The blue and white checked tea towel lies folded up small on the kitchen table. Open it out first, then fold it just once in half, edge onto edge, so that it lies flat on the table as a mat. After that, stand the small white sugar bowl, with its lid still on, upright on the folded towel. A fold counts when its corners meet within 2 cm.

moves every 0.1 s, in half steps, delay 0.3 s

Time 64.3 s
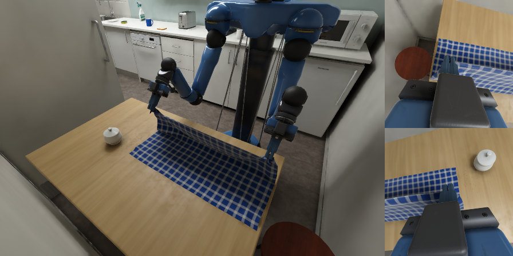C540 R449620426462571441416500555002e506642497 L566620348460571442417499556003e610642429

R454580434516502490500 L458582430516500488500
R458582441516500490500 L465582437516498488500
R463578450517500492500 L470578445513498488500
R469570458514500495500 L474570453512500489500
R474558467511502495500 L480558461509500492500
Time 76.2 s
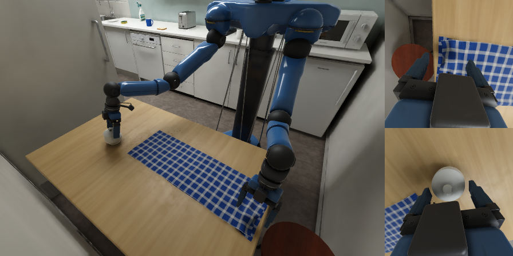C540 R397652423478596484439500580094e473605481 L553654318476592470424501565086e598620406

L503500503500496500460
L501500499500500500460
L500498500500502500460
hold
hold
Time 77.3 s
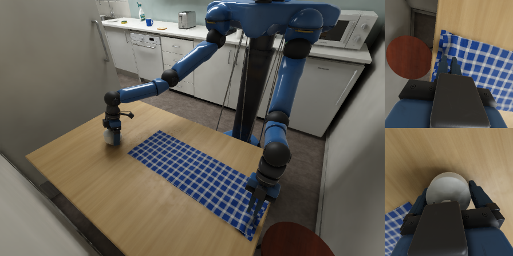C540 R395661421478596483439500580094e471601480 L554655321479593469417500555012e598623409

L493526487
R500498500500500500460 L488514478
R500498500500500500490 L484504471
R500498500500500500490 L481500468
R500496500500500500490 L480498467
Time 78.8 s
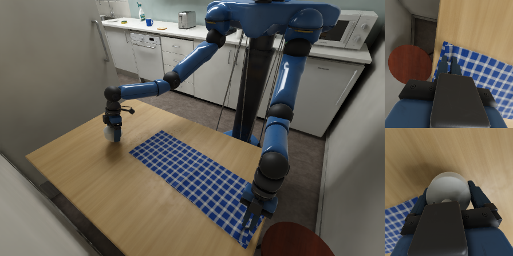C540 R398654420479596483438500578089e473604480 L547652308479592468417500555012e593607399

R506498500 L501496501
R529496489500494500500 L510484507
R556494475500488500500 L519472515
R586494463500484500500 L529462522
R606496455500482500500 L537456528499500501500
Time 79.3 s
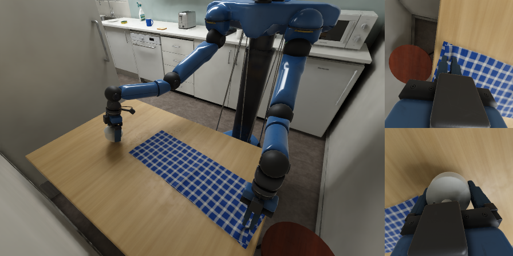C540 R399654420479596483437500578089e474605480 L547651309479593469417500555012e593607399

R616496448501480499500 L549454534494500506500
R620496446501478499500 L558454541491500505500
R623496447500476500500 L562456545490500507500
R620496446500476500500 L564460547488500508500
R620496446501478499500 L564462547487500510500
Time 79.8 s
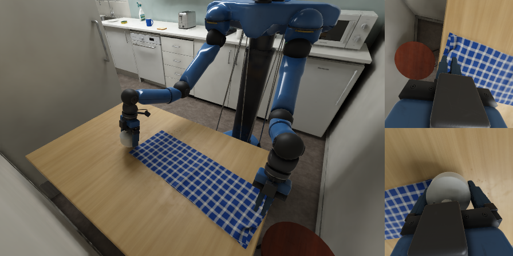C540 R426653407482596480425500566089e486617477 L557640316477591465417500555012e598616403

R620496446500478500500 L561464544488500508500
R620496446499478499500 L556468538490500507500
R619496448499478499500 L550472535490500507500
R613496451500478500500 L543476531491500505500
R603498455499480501500 L536478526493500504500
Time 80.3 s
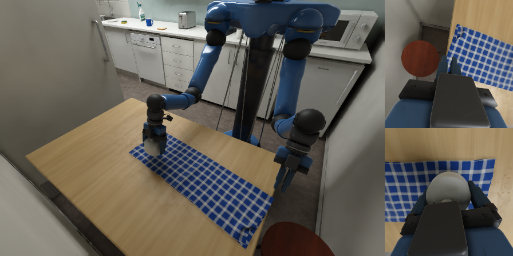C540 R459653393487596477412499548089e502624472 L574629328470584455417500555012e608630412

R592500460497484500500 L529482522494500506500
R579506467499486499500 L524486516496500504500
R557518476500488500500 L512492510
R534530484500492500500
R516534493
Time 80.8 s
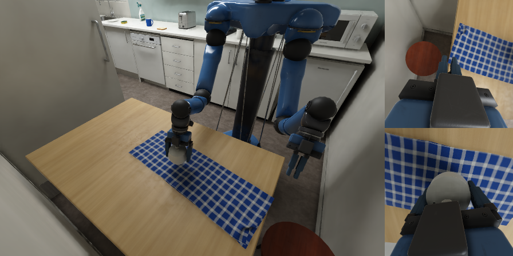C540 R487653380491596474405500532089e515624467 L584623336466579449417500555012e615636418

R504528499
R500514503
hold
hold
R500500500500500500500
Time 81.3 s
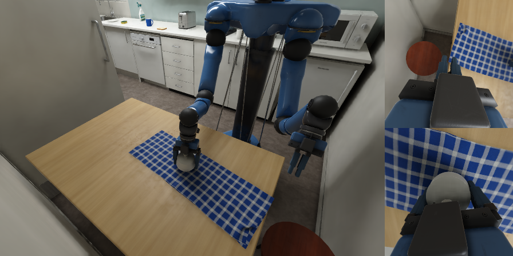C540 R494661377492596474404500527089e519625466 L585623336466579449417500555012e616636418

R500502500500500500510 L500500500500500500540
L501500501500500500540
R500500500 L501500501500500500540
L500498500500500500540
L499498499500500500540
L500500500500500500540
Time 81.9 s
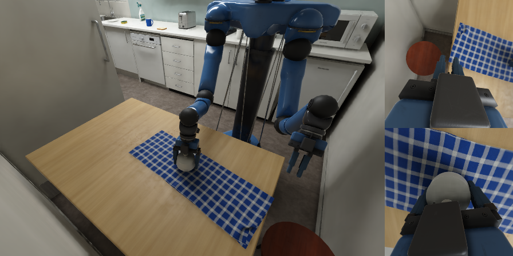C540 R494661377492596474404500527089e519626467 L585623337466579449417500555027e616636418

L501500501500500500536
hold
L500498500
hold
hold
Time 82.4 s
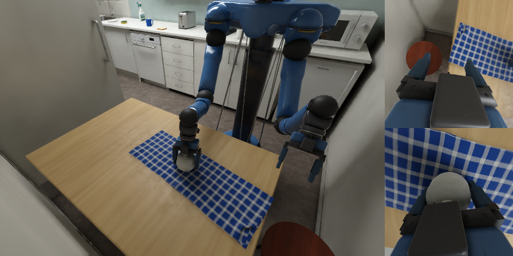C540 R494661377492596474404500527094e519626467 L585623337466579449417500555094e616636418

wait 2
R501498501
R500492503
R501474507
R503450511
R505426517
R505410520
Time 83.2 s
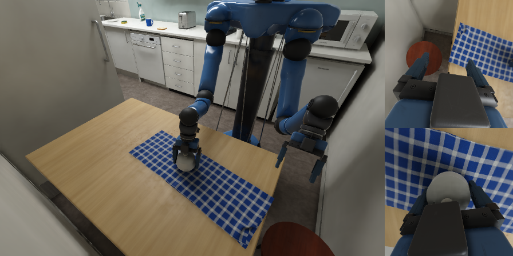C540 R494659378492596474404500527094e519626467 L585623336466579449417500555094e616636418

R507412519496500504500
R498420516490500507500
R467428515486500508500
R433436517484500510500
R415454515487500510500
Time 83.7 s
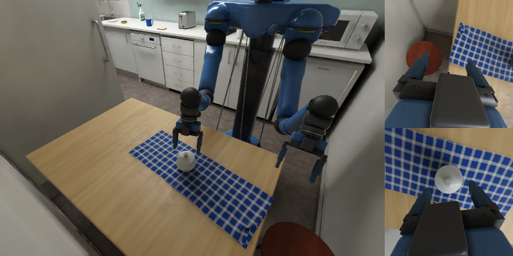C540 R495638382490595471404499527094e519624465 L585623336466579449417500555094e616636418

R412468509493500507500
R419478505499500501500
R431484505503500497500
R445486506507500496500
R459488503507500496500
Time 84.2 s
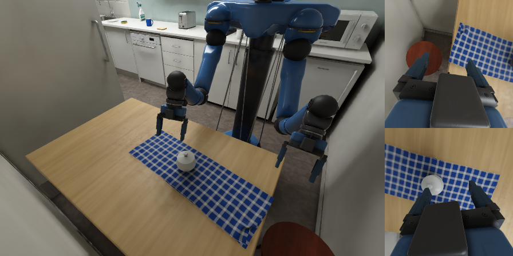C540 R476625385484591461404495527094e511622466 L585623337466579449417500555094e616636418

R477494502
R494498503501500499500
hold
R500498500
hold
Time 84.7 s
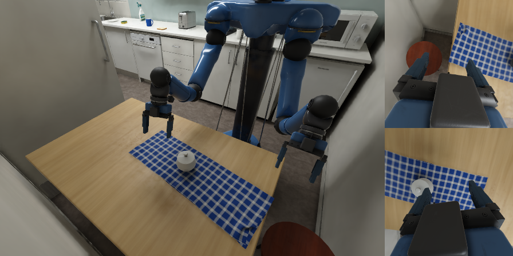C540 R465622386487593465404497527094e502615464 L585623336466579449417500555094e616636418

hold
hold
hold
hold
hold
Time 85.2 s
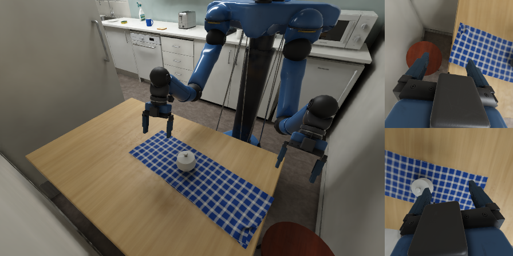C540 R465622386487593465404497527094e502615464 L585623336466579449417500555094e616636418

hold
hold
hold
hold
hold
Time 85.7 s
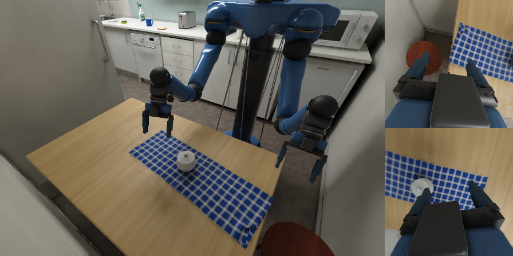C540 R465622386487593465404497527094e502615464 L585623336466579449417500555094e616636418

done
